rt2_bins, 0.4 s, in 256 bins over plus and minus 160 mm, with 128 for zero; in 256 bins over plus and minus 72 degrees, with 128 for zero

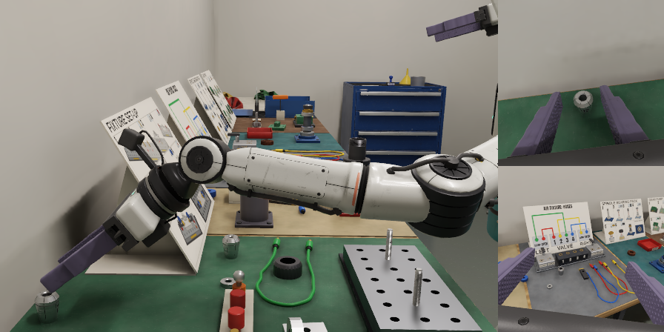R 320 -356 422, 96 0 -29, -3 -100 -8, 128. L 657 689 76, 71 35 -62, 44 -90 0, 54. Base. Camera 129 1167 380, 43 -87 -22, -89 -45 1

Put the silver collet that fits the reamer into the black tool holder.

0 128 128 128 128 128 128 0 133 131 120 128 128 128 147 128 128 128
